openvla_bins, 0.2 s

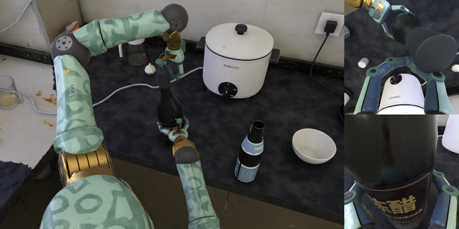R 3 20 937, -21 -56 80, 98 -17 14, 69, tips 0 -45 95, 0 35 97. L 7 -102 820, 1 71 70, -73 -47 49, 0, tips 0 7 93, 0 1 91. Camera 763, -1 -71 -71

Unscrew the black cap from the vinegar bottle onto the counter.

128 128 128 128 128 128 164 128 128 128 128 128 128 128 129 128 128 127 127 54 128 130 129 128 128 128
